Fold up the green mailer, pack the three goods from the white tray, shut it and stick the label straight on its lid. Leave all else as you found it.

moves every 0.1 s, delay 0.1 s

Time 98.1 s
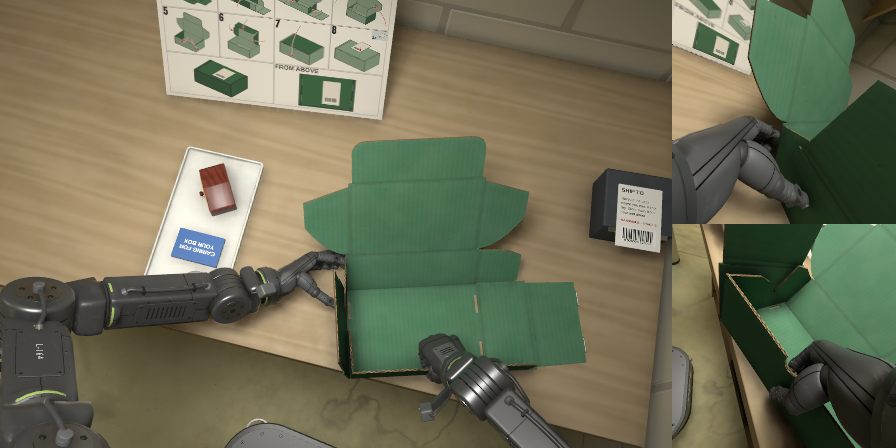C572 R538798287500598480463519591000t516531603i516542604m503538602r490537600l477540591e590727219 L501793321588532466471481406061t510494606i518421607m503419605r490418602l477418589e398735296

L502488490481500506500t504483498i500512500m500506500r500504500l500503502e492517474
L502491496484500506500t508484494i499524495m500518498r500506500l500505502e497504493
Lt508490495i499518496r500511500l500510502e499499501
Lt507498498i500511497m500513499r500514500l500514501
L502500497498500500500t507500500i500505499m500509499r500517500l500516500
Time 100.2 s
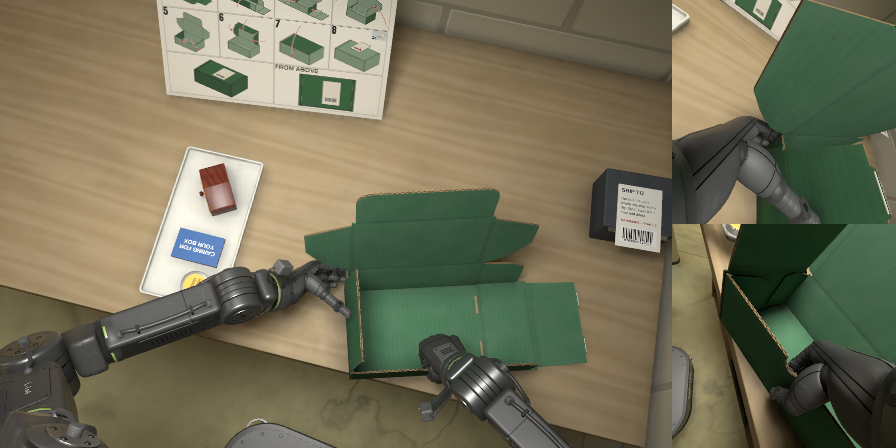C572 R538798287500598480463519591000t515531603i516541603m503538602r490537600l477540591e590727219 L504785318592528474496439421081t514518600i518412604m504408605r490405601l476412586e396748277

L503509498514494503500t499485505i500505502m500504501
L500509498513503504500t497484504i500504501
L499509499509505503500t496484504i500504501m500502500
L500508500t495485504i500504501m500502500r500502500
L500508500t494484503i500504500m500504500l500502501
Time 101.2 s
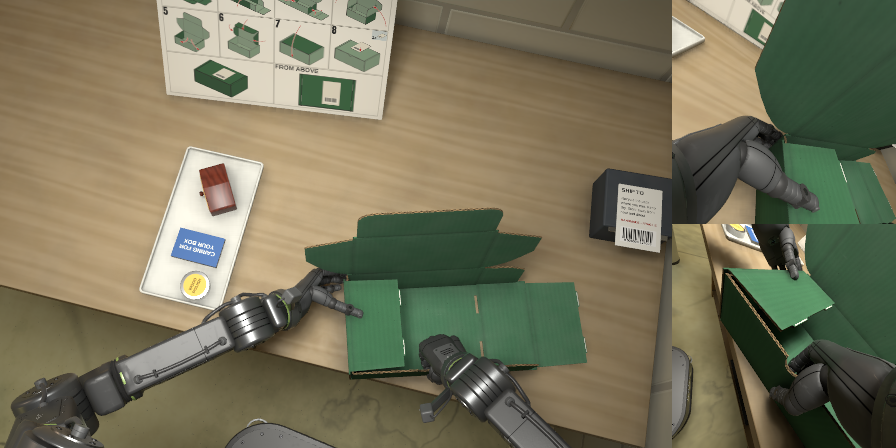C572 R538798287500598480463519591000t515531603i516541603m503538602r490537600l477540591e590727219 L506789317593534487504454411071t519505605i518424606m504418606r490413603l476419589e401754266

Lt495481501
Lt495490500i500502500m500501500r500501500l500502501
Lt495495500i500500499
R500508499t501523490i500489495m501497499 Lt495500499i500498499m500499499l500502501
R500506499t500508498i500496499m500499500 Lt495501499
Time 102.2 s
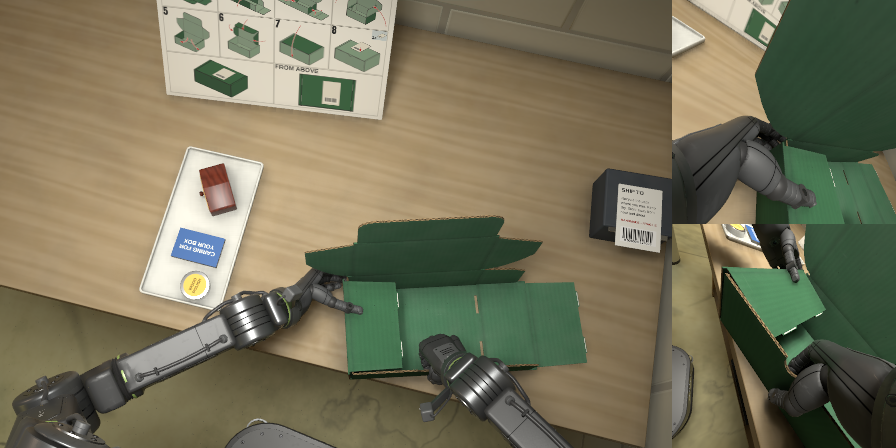C572 R538798287500598479463519591001t516528604i516544604m503540602r490538600l477541591e590727219 L506789318593534487505453412071t518503605i518419606m504418605r490416603l477418589e401754266

R496445499500498500500t498492501i500510501m499512502r499514502l499512501 Lt490502498
R494449499501494500500t497492501i501509502r499514502l500511501 Lt490501499
R493465499502488501500t497495501i501506501m501509502r500509501l501510500 Lt490500499
R492480500502482502500t498500500r500505500l501506500 Lt490498500
R490491500503478503500t499503500 Lt491496500
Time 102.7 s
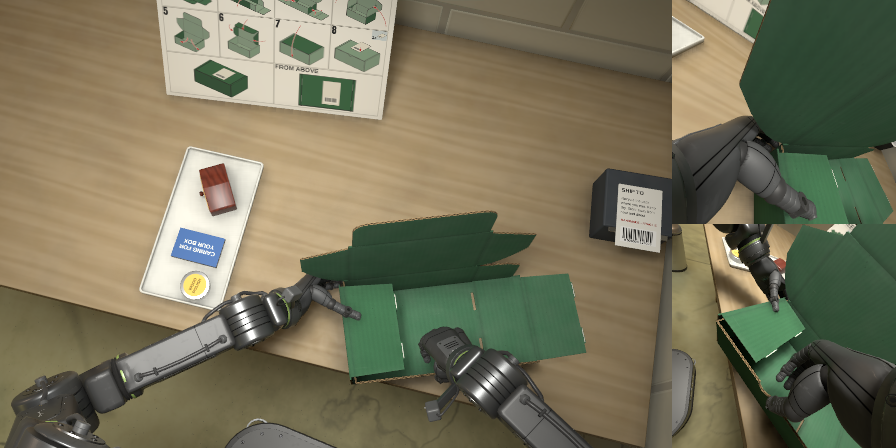C572 R537779287501598481458518589021t513520604i517554605m502553604r490553602l476554592e594720219 L506789318593534487504454411079t514509603i518418606m504417605r490417603l477417588e401754266

R488495501503477503500t500501500i501503500m501504500r500504500l500504500 Lt491495500
R486496501504477503500t500494500i501509500m501509500r500509500l500508500e500495511 Lt491494500
R484496501503477503500t500488500i500514500m501514500r500513500l500513500 Lt491493500
R483496501504476503500t500484500i500517500m500516500r500512501l500516499 Lt491493501
R482497501503476503500t500486500i500513500m500513500r500513500l500513499 Lt491492501
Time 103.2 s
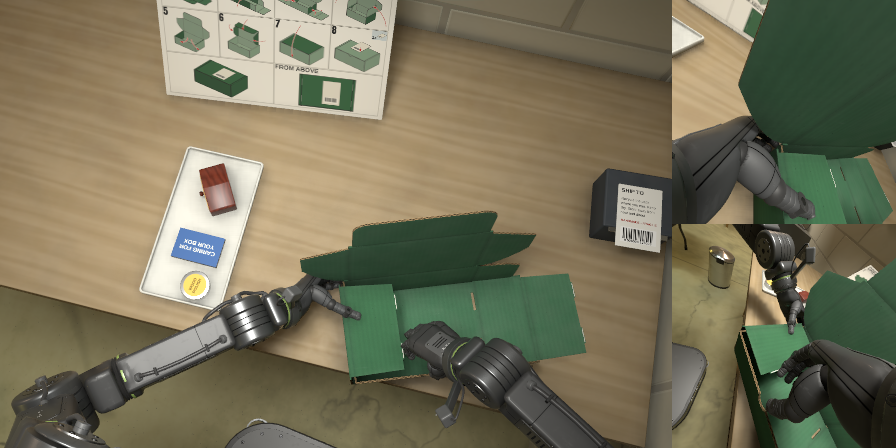C572 R532776287503599486431512571034t512516605i518563605m503563605r490563602l477565592e595718222 L506789318593534486504453412078t513508603i518418606m504417605r490417603l477417588e401754266

R481497501504476502500i500508500r500510500 Lt491492501
R480497501503477502500 Lt491491501
R481497502504477502500
R481497502503477503500 Lt491490501
R481498502503477503500
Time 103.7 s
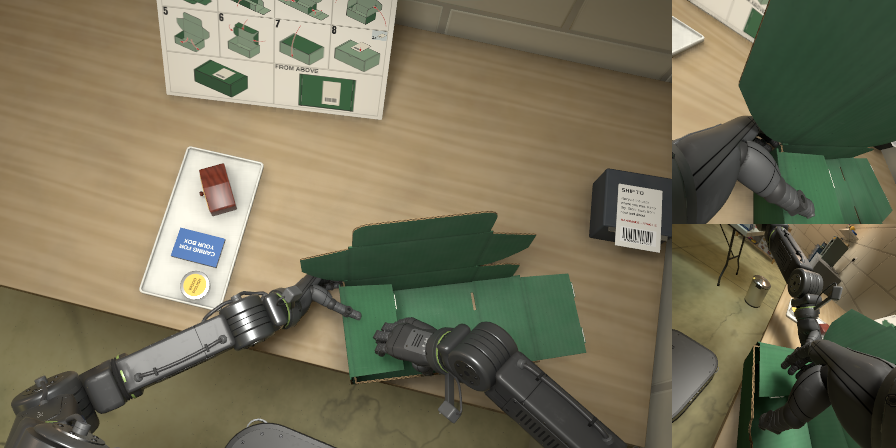C572 R524775288504600492410507543061t512502605i518576605m503576605r490577602l477578591e592719229 L506789317593534486504453412077t513507604i518418606m504417605r490417603l477417588e401754266

R481498501503477503500 Lt491490500
R483499502504476503500 Lt491489500
R483501502504477503500
R478509503503482502500 Lt491489501
R473517504502488501500 Lt491488501
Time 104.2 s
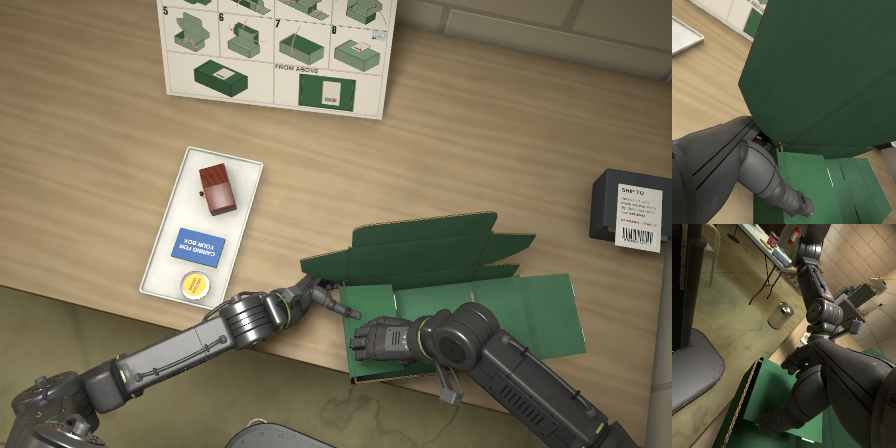C572 R517775289501600498400501510062t512502605i518576605m503576605r490577602l477578591e588721236 L506789317593534486504453412076t513506604i518418606m504417605r490417603l477417588e401754266

R477516504501493500500
hold
Lt491488501
Lt491487501
R500500499
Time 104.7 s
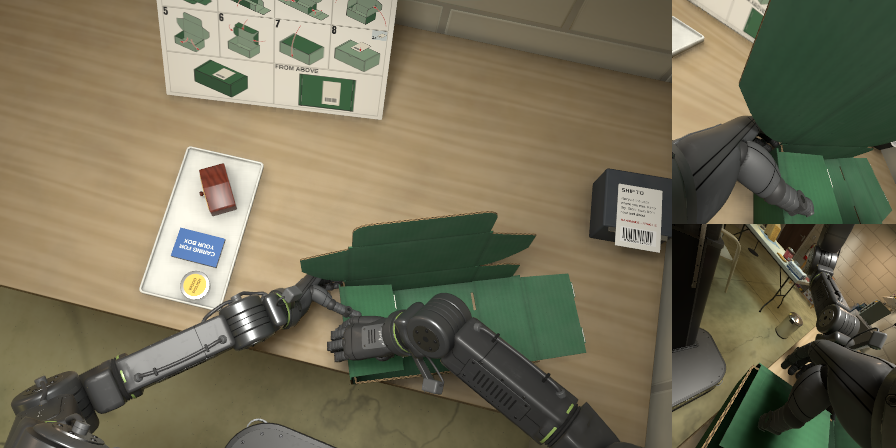C572 R509780291500600500400500498062t512502605i518576605m503576605r490577602l477578591e583724242 L506789317593534486504453412076t513506604i518418606m504417605r490417603l477417588e401754266

Lt491487501
hold
R500503496500497500500 Lt491487501
R502507492500494500500t500502500i500498500m500498500r500499500l500499500 Lt491486501
R503511492500494500500t500505500m500499500r500498500l500498501
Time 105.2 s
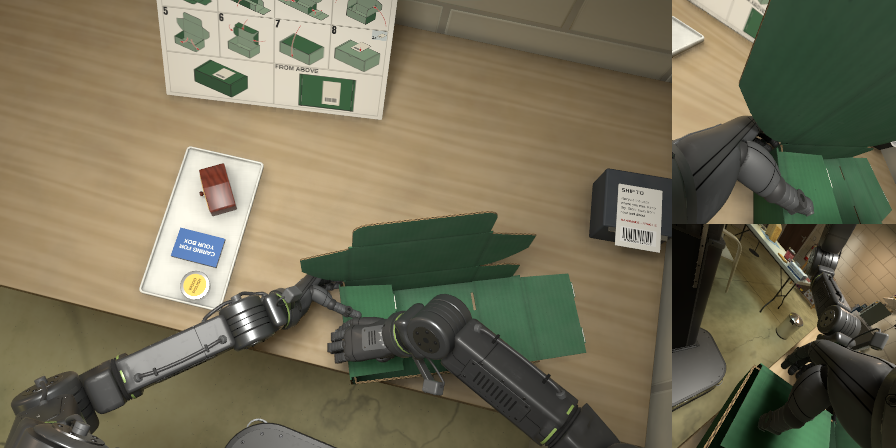C572 R509780290500600500400500496062t512502605i518576605m503576605r490577602l477578591e583724241 L506789317593534486504453412075t513505604i518418606m504417605r490417603l477417588e401754266

R504514495t500501500i500499500m500499500r500499500l500497501
R502518498t500503500i500498500m500499500r500497500 Lt491486500
R500521499t501512500i500493500m500496500r500495500l500496500
R498521499t500503500i500496500r500497500
R496518499t501510500i500495500r500494500l500496500
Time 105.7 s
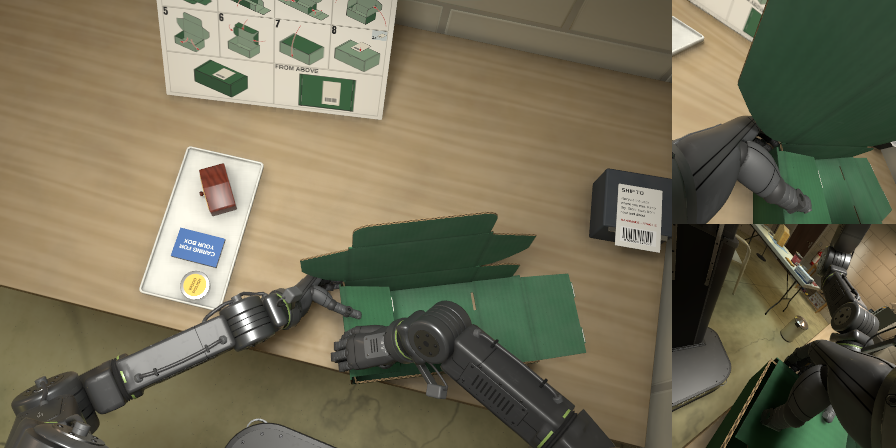C572 R510787288500600500400500492052t512508605i518572605m503573605r490573602l477573592e582727240 L506789317593534486504453412072t512502605i518418606m504417605r490417603l477417588e401754266

R496514499t501521497i500490500m500495500r500497500l500498500
R496511499500500500500t502522496i500489499m500494499r500497500l500498500 Lt492493500
R496508499t501516497i500490499m500493499r500497500l500498500
R496507499t501512497i500487498m500491499 Lt493495500
R496508499t501511498i500486498m500491500r500497500l500498500 L498500500t493495500
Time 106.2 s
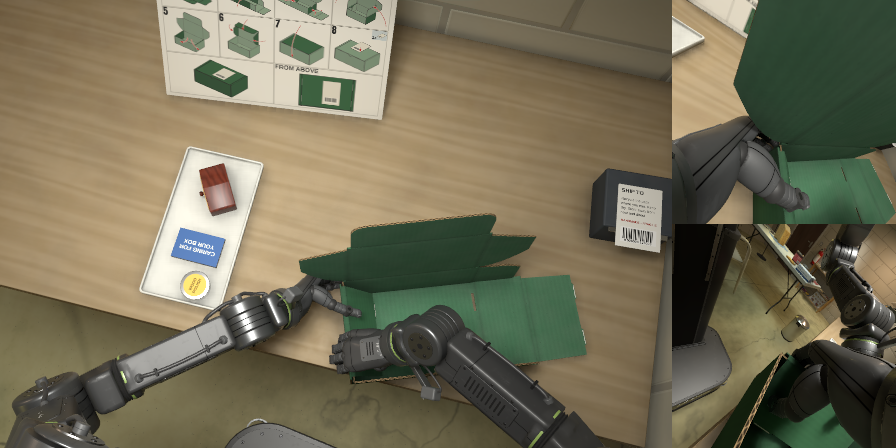C572 R509792288500600500400500492030t513522603i518565605m503566604r490568602l477570592e580729240 L506789317593534487504453412070t511500605i518418606m504417605r490417603l477417588e401754266

R496510499500499500500t501512497i499486497m500492499r500497499e496502504 L499496500t493496500
R496512499i499490498l500498500
R496512498t501505499i500494499m500496500r500498500 L499497500t495498500
R496513497500499500500t501500501i500498501m500499501 Lt498499500
R495516497t500499501i500500501m500500501l500499500 Lt500500501
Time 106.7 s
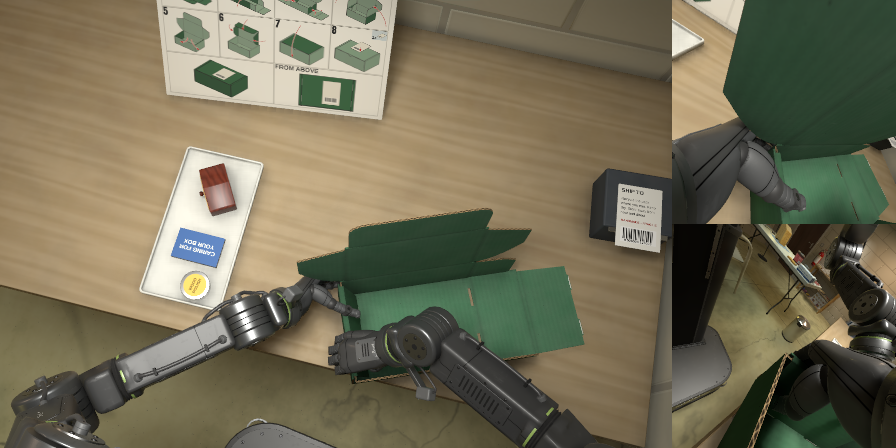C572 R507795288500600500400500491019t512526603i517557604m503558604r490564602l477567592e579730241 L506788318593534487504454411069t507499605i518418606m504417605r490417603l477417588e401754266

R495512498t501499501 Lt501501500
Rt501500500i500501500m500501500 Lt502501500
Rt501500500 Lt502500500
R499502498500500500500t501503500l500499500 Lt503501500
Rt501513497i500495499m500497499r500498500l500498500 Lt503502500
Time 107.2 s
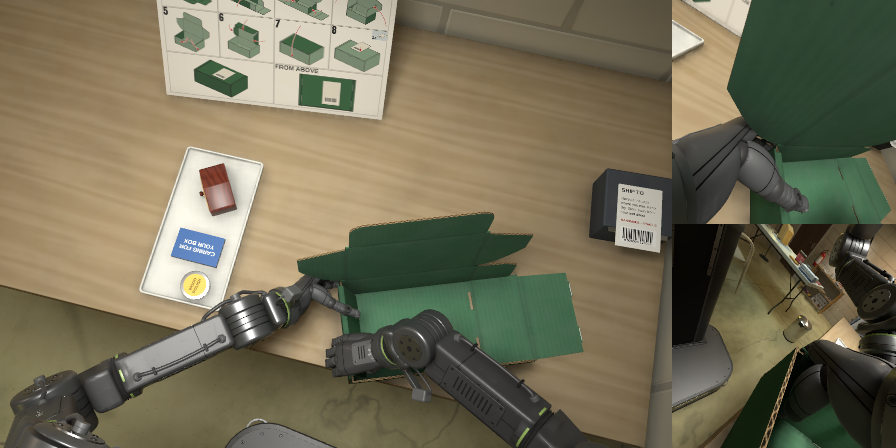C572 R506799288500600500400500490027t512520604i517558605m503560605r490564602l477567591e577732241 L505788318593534486504454411072t509502605i518418606m504417605r490417603l477417588e400754266

Rt503525492i500488497m500494498r500497499
Rt504531487i500485495m500492497r500496499l500497500
R499501499t504531487r500496499l500497500 Lt501501500
Rt504530487i499483495m500492498r500497500l500496500
Rt503525489i499482494m500491498r500497500l500496500
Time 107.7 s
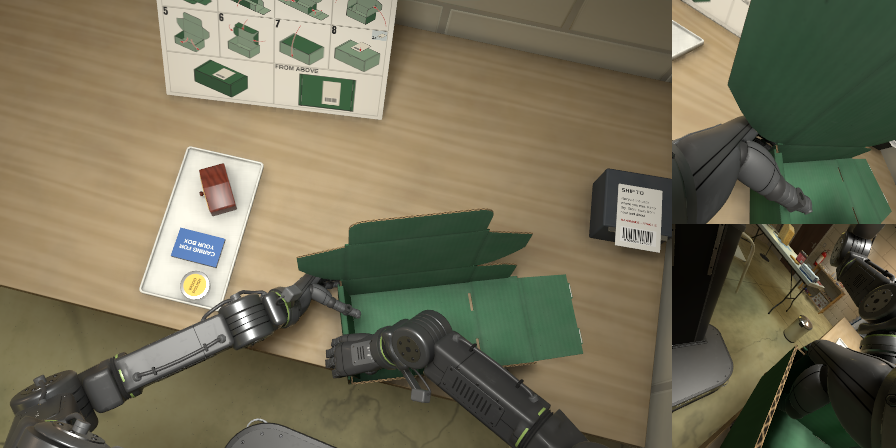C572 R506799288500600500401500490012t513531602i518555604m503556604r490559601l477563591e577732241 L505788318593534486504454411074t512504605i518418606m504417605r490417603l477417588e400754266

Rt502520491i499482494m501490498r500497500
Ri499483493m501490497r500497500l500498500
R500500499t503519491i499483493l500498500
Rt503520490i499483493m500491497r500497500
Rt503521490l500498500
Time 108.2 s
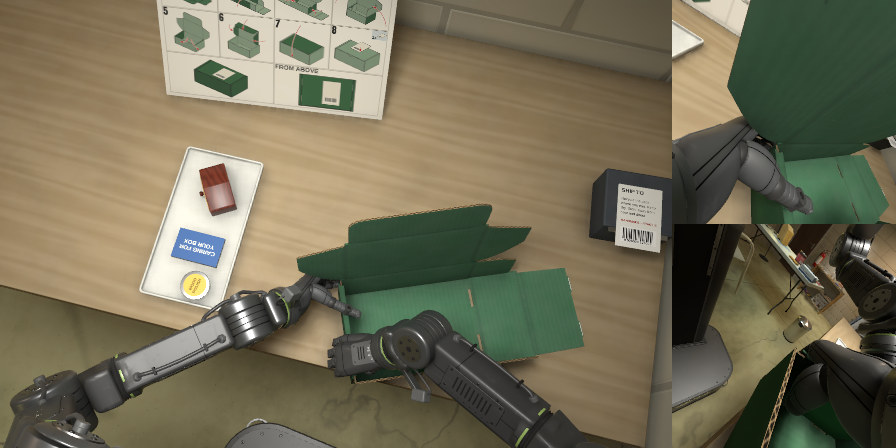C572 R506799288499600500400499490004t513534602i517550604m504552604r490556601l477559591e577732241 L505788318593534486504454411074t513504605i518418606m504417605r490417603l477417588e400754266

hold
Rt503522489i501483493m500491496r500498500l500498500
hold
Ri501482493m500490496r500497499 L499499498
Rl501498500
hold
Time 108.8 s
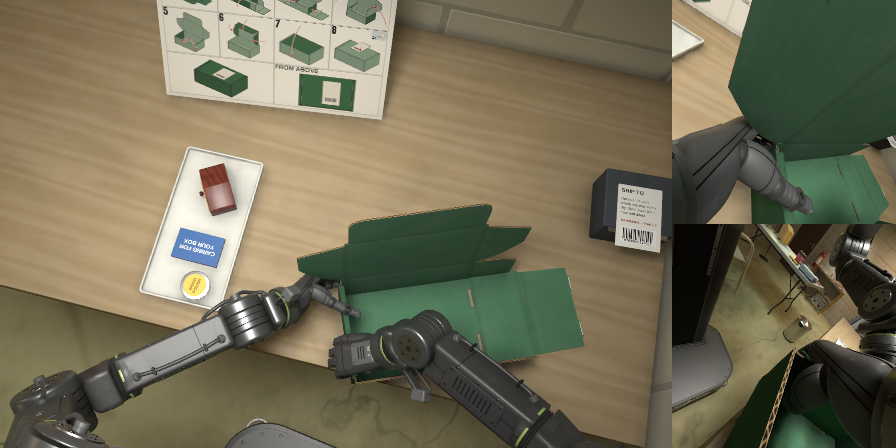C572 R506799288499600500400499490004t513534602i520550604m503551604r490553601l476556591e577732241 L505788318593534486504454411074t513504605i518418606m504417605r490417603l477417588e400754266

Rt502524487i493485493
hold
hold
R499501501500501500500
R498501503500503500500t502525487i493484492l500499500
R498501505500504500500
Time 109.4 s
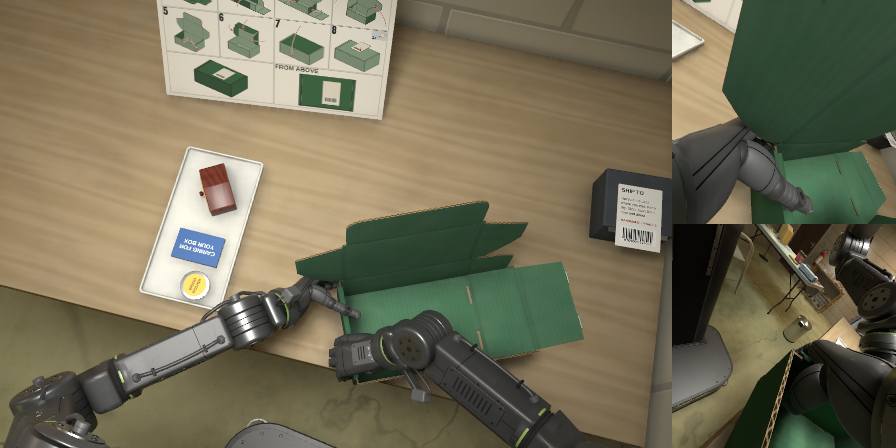C572 R506799288500600500400500491004t514533603i523548604m503550604r490552601l477555591e577732241 L505788317593534486504454411074t513504605i518418606m504417605r490417603l477417588e400754266

R498501506500505500500
R498502506500505500500i492484491l500499500
R498502506500505500500
R498506504
R499509503t505525487i500485493 L500500498r499502500l499498499
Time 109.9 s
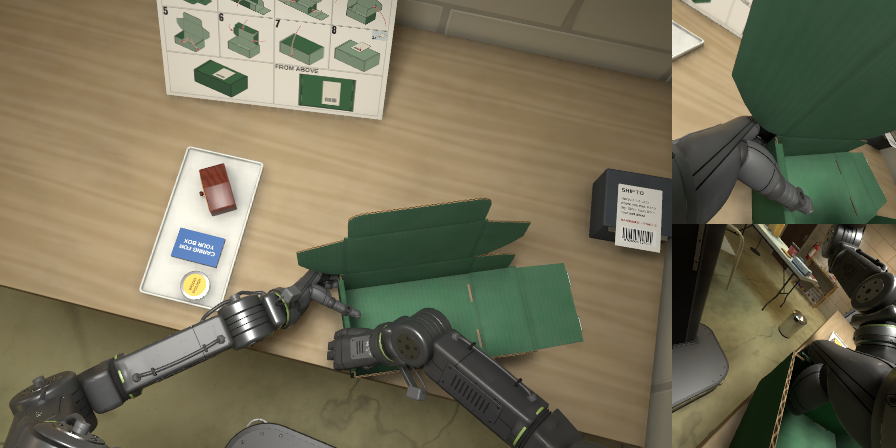C572 R505799290500600500400500498004t512533603i516548604m503550604r490553601l477554592e576733242 L505788317593534486504454411074t513504605i518418606m504417605r491414602l477416588e400754266

R500513502t505525487i501487494 Lr498503500
R500516501t505527485i500487495m501494498 Lr498504500
Lm499502501r498506501l500504502
R500515501
Lr499507501
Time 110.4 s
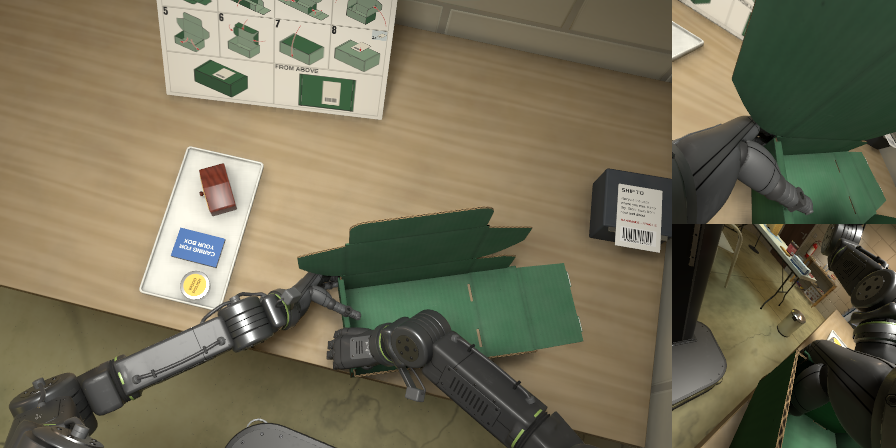C572 R505800290499600501400499498004t513532602i517548604m503550603r490552601l477554592e575733242 L505787317593534487504455411075t513504605i518418606m503416605r490414601l476415587e400754266

Lm500502500r499507501l500504502
Ll500504502
Lr499507501l499502501
L498499499l499503501
L481494500r498507501
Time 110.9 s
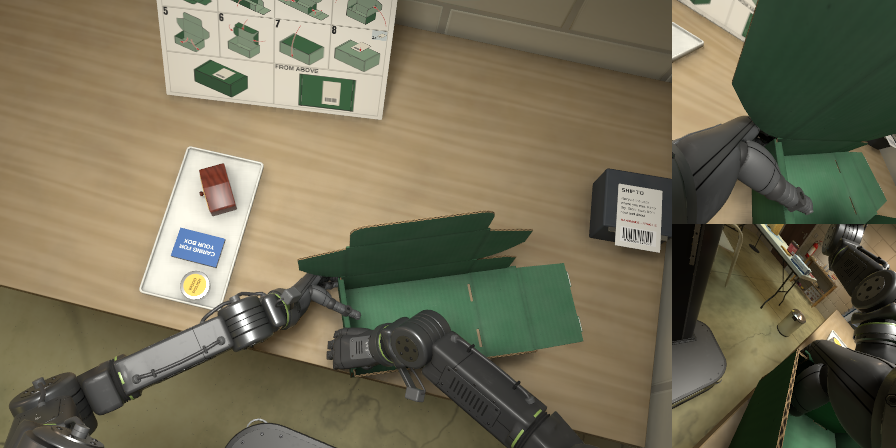C572 R505800290499600502400499498004t513532602i517548604m503550603r490552601l477554592e575733242 L505788317593534487504455411074t513504605i518418606m503418605r490415602l477415587e400754266

L462488501e463480503
L453487497502500503500m500499500r499507501l500503502
L456490490506500506500l501500500
L468495483511501510500r501497500l501499500
L479498479514501513500i500502500m500502500r501501499l501500500
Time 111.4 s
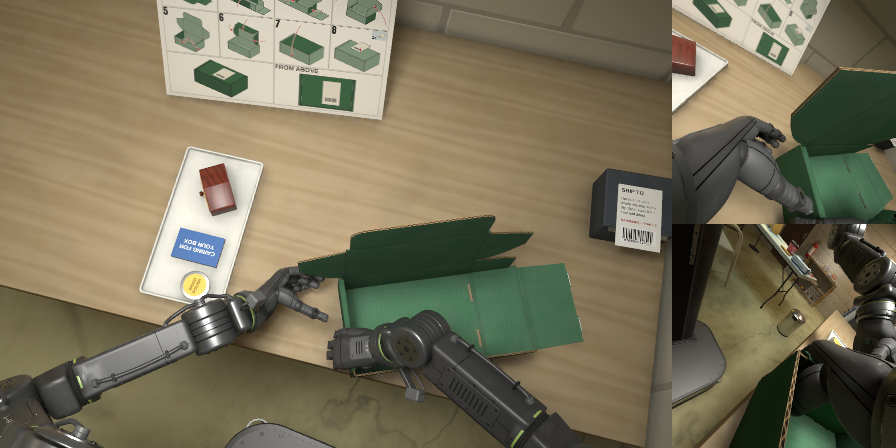C572 R505800290499600502400499498004t513532602i517547604m503550603r490552601l477554592e575733242 L490784315591539488506459409074t513504605i518418606m503417606r488422603l477419589e388748265

L486499475517501515500t500497500i500504500m500504500r501503499l500504502
L489499472518501515500i500504500m500504500l500504502
L489500468518501515500t500497500i500504500m500505500r500505500l500504502e497503459
L489500467518501515500t500497500i500504500m500505500r500505500l500504501e498501457
L491500466518501516500i500504500m500505500r500505500l500504501e500500456
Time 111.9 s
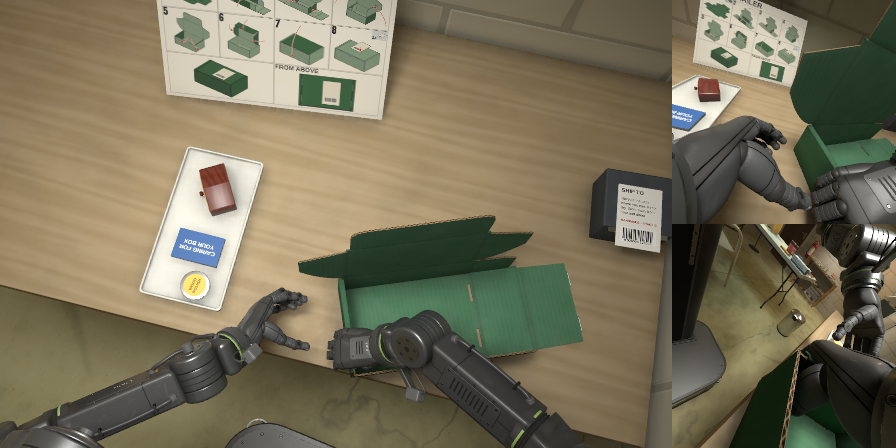C572 R505800290499600502400499498004t513532602i517547604m503550603r490552601l477554592e575733242 L484784303580560499510485402066t513501605i518423606m503422605r489426602l477423591e384748250

L492500467518501516500t500498500i500504500m500505500r500505500l500506501e503499454
L494501469518501516500t500498500i500504500m500505500r500505500l500505500e506498455
L495501471518501515500i500504500m500505500r500505500l500505500e507497457
L498501475518501515500t500498500i500504500m500505500r500505500l500504500e510497461
L501501479518501516500i500504500m500505500r500505500l500504500e513499466
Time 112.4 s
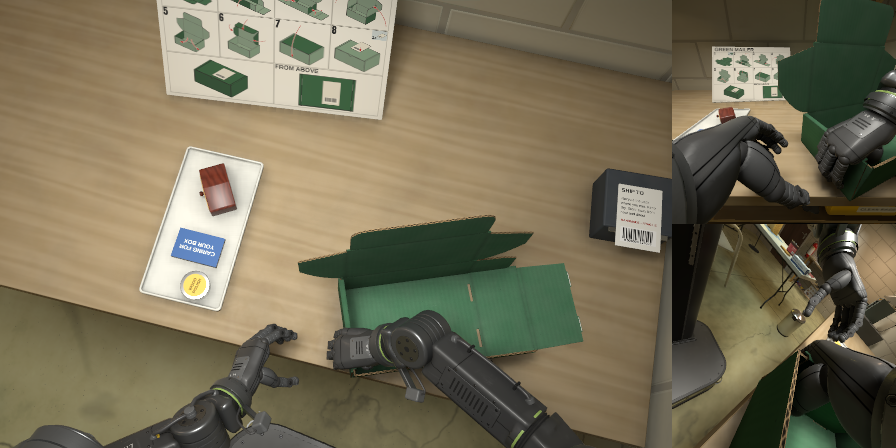C572 R505800290499600502400499498004t513532602i517547604m503550603r490552601l477554592e575733242 L480784289564575516509514401055t513497605i518429606m503430606r489434602l477431592e385747231

L506502482518501516500t500498500i500505500m500505500r500505500l500504500e517501470
L510503482518501516500i500505500m500506500r500505500l500504500e520502473
L514504482518501516500i500505500m500506500r500505500l500504500e523504476
L517504481518501516500t500498500i500505500m500506500r500505500l500504500e524505480
L520504482518501515500i500506500m500506500r500505500l500504500
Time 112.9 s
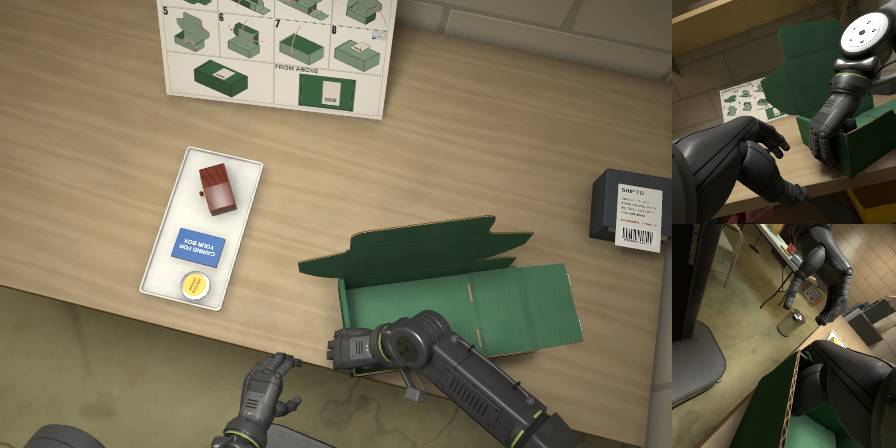C572 R505800290499600502400499498004t513532602i517547604m503550603r490552601l477554592e575733242 L483785281546581537501541409045t513495605i518436606m503439606r489441602l477437592e392747218

L523503483518501515500i500506500m500506500r500505500l500504500
L524504484518501515500t500497500i500506500m500506500r500505500l500505500
L525504485518501516500i500506500m500506500r500505500l500505500
L525505487518501516500i500506500m500506500r500505500l500505500
L525505490518501516500t500496500i500506500m500506500r500505500l500505500
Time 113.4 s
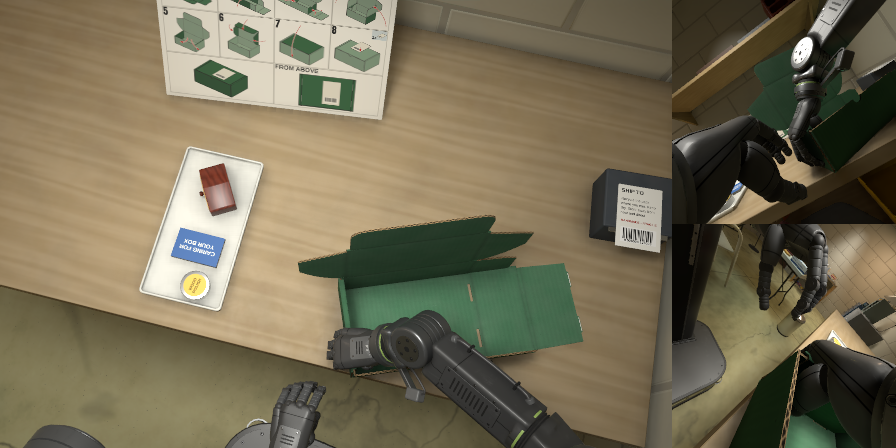C572 R505800290499600502400499498004t513532602i517548604m503550603r490552601l477554592e575734242 L492786273528576558488563423033t513492605i518445606m503448606r489449602l477444592e404751213

L528507494518502515500t500494500i500506500m500506500r500505500l500505500
L534509497518502515500t500492500i500506500m500506500r500505500l500505500
L541513504518502515500t500491499i500506499m500506499r500505500l500505500
L547516511517501515500t500490499i500507499l500505500e553516528
L545517518514501514500t500491500l500505500e550516539
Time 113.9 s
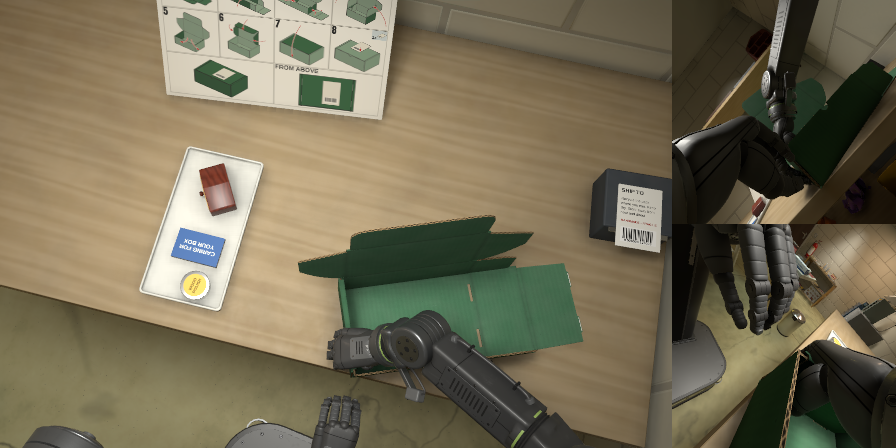C572 R505800290499600502400499498004t513532602i517548604m503550604r490552601l477554592e575734242 L506789271512562578470577444015t513483605i518454605m503457605r489456602l477452592e419756215

L537514521511501511500t500493500i500503500m500501500e542513543
L523510519507501507500t500494500e525508535
L510505515t500493500e511505524
L502501511t500493500e501503515
L499500510t500494500e497503512
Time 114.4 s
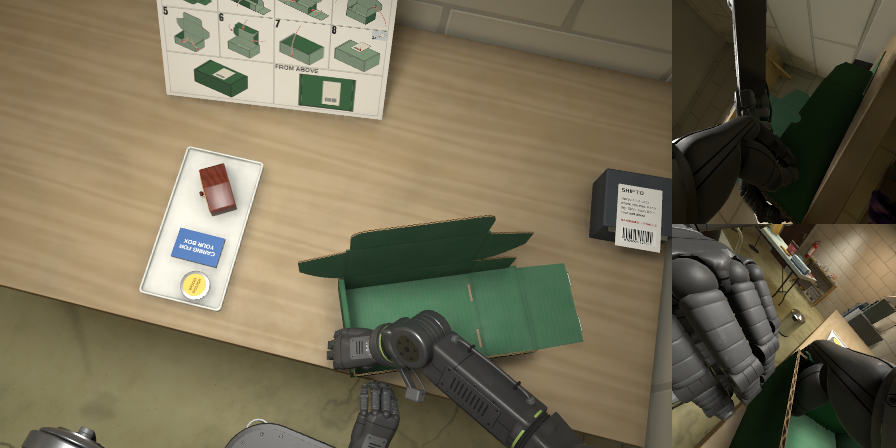C572 R505800290499600502400499498004t513532602i517548604m503550604r490552601l477554592e575733242 L518794278506551586460580455001t513472605i518458605m503458605r489458602l477456592e435761230

L498499510t500494500e497502511
L497499509t500499500i500497500m500495500r500495500l500496500e495502509
L489496497497502502500t500506500i500490501m500489500r500493500l499490500e483500494
L479493485494505503500t500512499i501487500m500487500r500483500l499487500e467497482
L469488482490509506500t500514500i500485500m500486500r500481500l500486500e449494478
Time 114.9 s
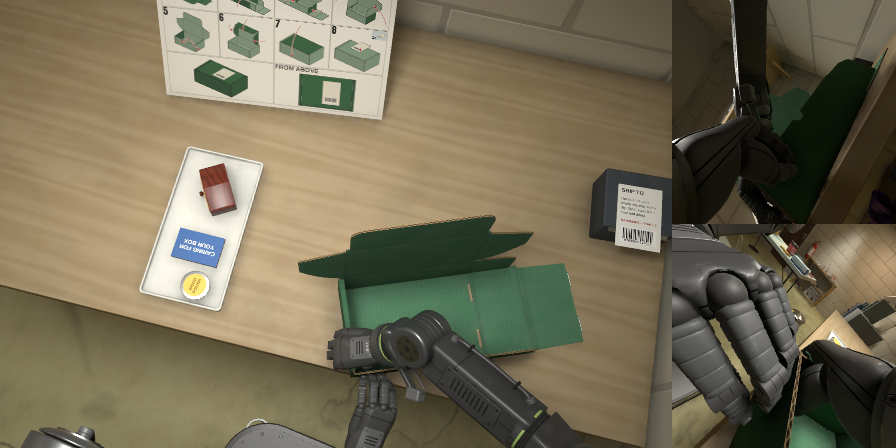C572 R505800290499600502400499498004t513532602i517548604m503550604r490552601l477554592e575734242 L516793280506553584458578454005t513470605i518452606m503451605r490453602l477450592e433762234

L464484488487512508500m500490500r500488500l500490500
L460480496486514509500
L458478500485515509500
L457476502485516509500i500499500
L459476503485516509500r500501500
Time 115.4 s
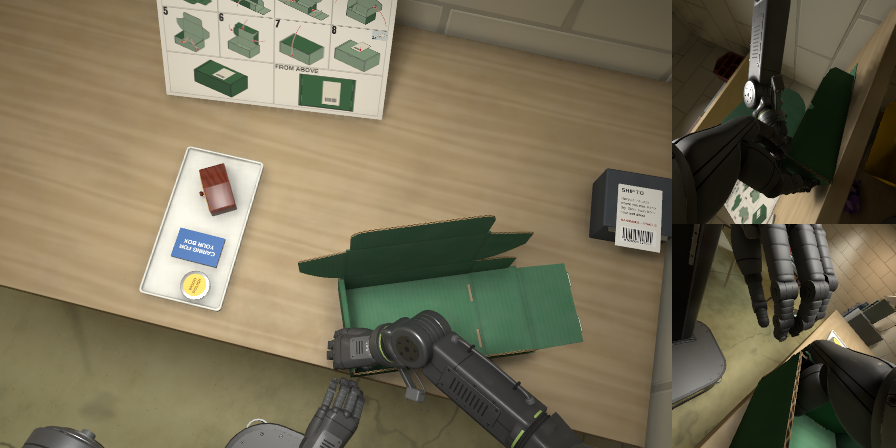C572 R505800290499600502400499498004t513532602i517548604m503550604r490552601l477554592e575733242 L500786274513570570441562449030t513482605i518440605m503439605r489438602l477438592e408757227

L466477505485516509500
L474480506485515509500
L483484511485515509500e472491539
L489488517485515510500
L494490526485516510500
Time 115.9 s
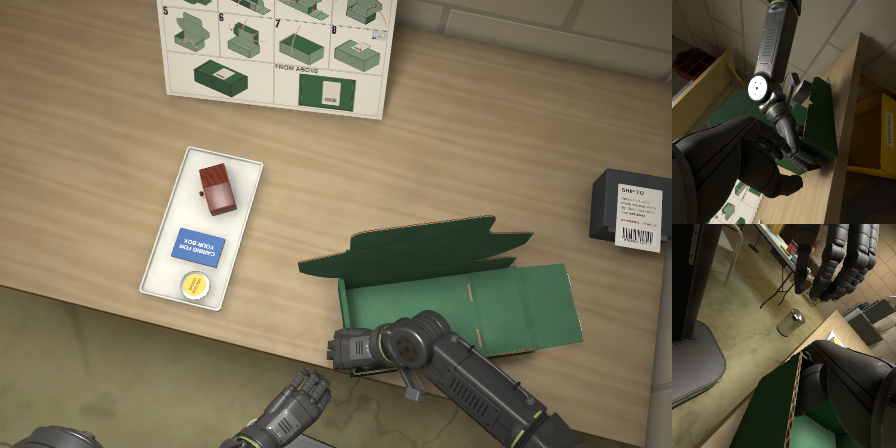C572 R505800290499600502400499498004t513532602i517548604m503550604r490552601l477554592e575733242 L488777275517586549422542453030t513482605i518439605m503439605r490439602l477438592e388750234

L497491533484516510500
L499492539484516510500
L501493542484516510500
L502494543484515510500
L504495542483515510500
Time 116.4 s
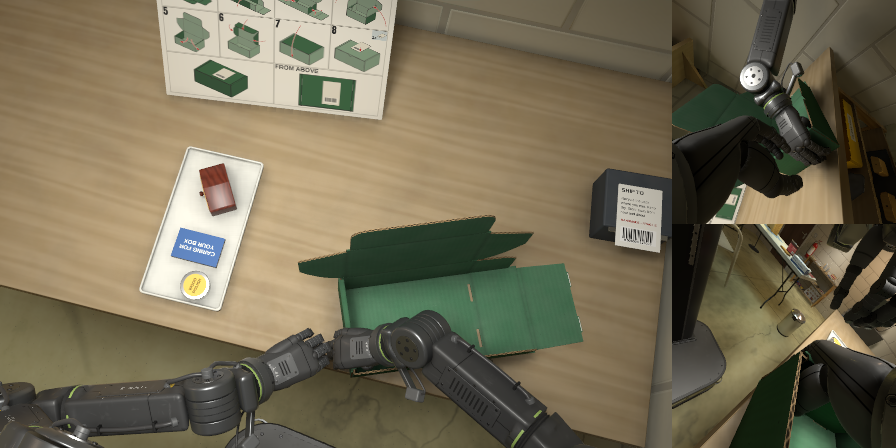C572 R505800290499600502400499498004t513532602i517548604m503550604r490552601l477554592e575733242 L487774289512596526408520467030t513482605i518439605m503439605r490439602l477438592e386747263

L512499542484514509500
L523505542486513508500
L538512536488511506500
L548517529490509505500
L539514517
